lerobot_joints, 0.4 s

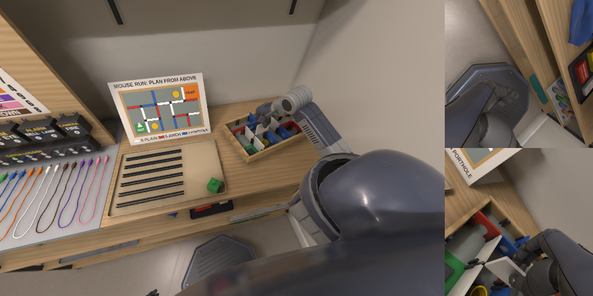R joints 82 58 -70 105 49 -78 0, 472 -411 997, 2 -21 -98, 100 10 0, 4, tips 14 37 124, 23 56 125, 6 55 125, -9 41 64, -21 39 58. L joints 2 -24 61 66 53 -98 -2, 98 250 686, 6 -99 -14, -40 -15 90, 96, tips 15 12 123, 21 -106 124, 4 -106 125, -13 -107 122, -28 -104 102. Torso joints 613. Base. Head -25 52. Camera 99 -33 1467, 55 -26 -79, -42 -91 0
{"right_j1.pos": 82.4, "right_j2.pos": 58.4, "right_j3.pos": -70.5, "right_j4.pos": 105.3, "right_j5.pos": 48.6, "right_j6.pos": -77.9, "right_j7.pos": 0.1, "right_grip.pos": 4, "right_thumb_x.pos": 14.4, "right_thumb_y.pos": 37.0, "right_thumb_z.pos": 124.3, "right_index_x.pos": 23.5, "right_index_y.pos": 56.2, "right_index_z.pos": 125.4, "right_middle_x.pos": 6.4, "right_middle_y.pos": 55.3, "right_middle_z.pos": 125.5, "right_ring_x.pos": -9.4, "right_ring_y.pos": 40.7, "right_ring_z.pos": 63.7, "right_little_x.pos": -20.9, "right_little_y.pos": 39.3, "right_little_z.pos": 57.7, "left_j1.pos": 1.6, "left_j2.pos": -23.8, "left_j3.pos": 61.2, "left_j4.pos": 65.6, "left_j5.pos": 53.0, "left_j6.pos": -97.8, "left_j7.pos": -1.7, "left_grip.pos": 100, "left_thumb_x.pos": 15.0, "left_thumb_y.pos": 12.0, "left_thumb_z.pos": 123.1, "left_index_x.pos": 21.1, "left_index_y.pos": -105.7, "left_index_z.pos": 124.2, "left_middle_x.pos": 4.0, "left_middle_y.pos": -106.2, "left_middle_z.pos": 125.3, "left_ring_x.pos": -12.6, "left_ring_y.pos": -106.9, "left_ring_z.pos": 121.5, "left_little_x.pos": -28.2, "left_little_y.pos": -104.4, "left_little_z.pos": 102.2, "t1.pos": 613.0, "forward.pos": 0.0, "left.pos": 0.0, "turn_left.pos": 0.0, "pan.pos": -24.9, "tilt.pos": 52.3}

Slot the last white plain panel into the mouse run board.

{"right_j1.pos": 82.2, "right_j2.pos": 58.4, "right_j3.pos": -70.3, "right_j4.pos": 104.5, "right_j5.pos": 47.2, "right_j6.pos": -78.2, "right_j7.pos": 1.9, "right_grip.pos": 0, "right_thumb_x.pos": 14.1, "right_thumb_y.pos": 39.3, "right_thumb_z.pos": 123.6, "right_index_x.pos": 23.8, "right_index_y.pos": 54.8, "right_index_z.pos": 125.3, "right_middle_x.pos": 6.3, "right_middle_y.pos": 53.8, "right_middle_z.pos": 124.8, "right_ring_x.pos": -9.5, "right_ring_y.pos": 40.8, "right_ring_z.pos": 63.6, "right_little_x.pos": -20.6, "right_little_y.pos": 39.3, "right_little_z.pos": 57.6, "left_j1.pos": 1.6, "left_j2.pos": -23.8, "left_j3.pos": 61.2, "left_j4.pos": 65.6, "left_j5.pos": 52.9, "left_j6.pos": -97.8, "left_j7.pos": -1.8, "left_grip.pos": 100, "left_thumb_x.pos": 15.0, "left_thumb_y.pos": 12.0, "left_thumb_z.pos": 123.1, "left_index_x.pos": 21.1, "left_index_y.pos": -105.7, "left_index_z.pos": 124.2, "left_middle_x.pos": 4.0, "left_middle_y.pos": -106.2, "left_middle_z.pos": 125.3, "left_ring_x.pos": -12.6, "left_ring_y.pos": -106.9, "left_ring_z.pos": 121.5, "left_little_x.pos": -28.2, "left_little_y.pos": -104.4, "left_little_z.pos": 102.2, "t1.pos": 613.2, "forward.pos": -0.1, "left.pos": 0.1, "turn_left.pos": 0.0, "pan.pos": -24.9, "tilt.pos": 52.3}
